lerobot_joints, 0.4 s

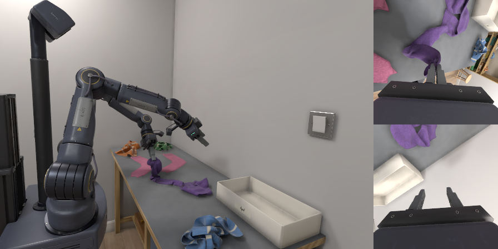R joints -74 49 -83 99 68 30 164, 595 -83 1028, 77 14 -62, 18 88 43, 55. L joints 28 22 28 109 8 49 -2, 429 144 884, 6 -59 -81, 8 -80 59, 3. Torso joints 409. Base. Camera 94 -906 1231, 44 89 -14, 90 -44 4
{"right_j1.pos": -74.3, "right_j2.pos": 48.7, "right_j3.pos": -83.0, "right_j4.pos": 98.6, "right_j5.pos": 67.8, "right_j6.pos": 29.8, "right_j7.pos": 164.0, "right_grip.pos": 50, "left_j1.pos": 28.1, "left_j2.pos": 21.6, "left_j3.pos": 27.9, "left_j4.pos": 109.1, "left_j5.pos": 8.2, "left_j6.pos": 49.2, "left_j7.pos": -2.3, "left_grip.pos": 3, "t1.pos": 408.8, "forward.pos": 0.0, "left.pos": 0.0, "turn_left.pos": 0.0}

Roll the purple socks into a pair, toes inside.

{"right_j1.pos": -74.7, "right_j2.pos": 49.5, "right_j3.pos": -84.7, "right_j4.pos": 97.1, "right_j5.pos": 66.7, "right_j6.pos": 31.9, "right_j7.pos": 168.0, "right_grip.pos": 50, "left_j1.pos": 27.9, "left_j2.pos": 22.3, "left_j3.pos": 27.2, "left_j4.pos": 110.7, "left_j5.pos": 7.0, "left_j6.pos": 47.0, "left_j7.pos": -2.6, "left_grip.pos": 0, "t1.pos": 408.7, "forward.pos": 0.0, "left.pos": 0.0, "turn_left.pos": 0.0}
